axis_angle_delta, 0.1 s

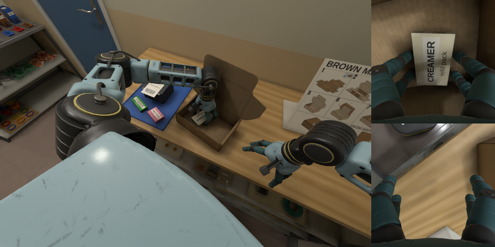R 384 -21 959, 3 13 -99, 23 96 13, 112, tips 18 -66 131, 19 66 131, -19 66 131, -19 -66 131. L 432 279 878, 0 0 -100, 11 99 0, 64, tips 19 40 131, 19 -41 131, -19 -41 131, -19 40 131. Base. Head 47 57. Camera 102 52 1427, 37 39 -84, 73 -69 0

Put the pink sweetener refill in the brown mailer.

right position: 0.0 0.0 0.0; gripper: 11.1; index: 0.0 0.0 0.0; middle: 0.0 0.0 0.0; ring: 0.0 0.0 0.0
left position: 0.0 0.0 0.4; thumb: 0.0 0.1 0.0; index: 0.0 0.1 0.0; middle: 0.0 0.0 0.0; ring: 0.0 0.1 0.0
base: 0.0 0.0 0.0
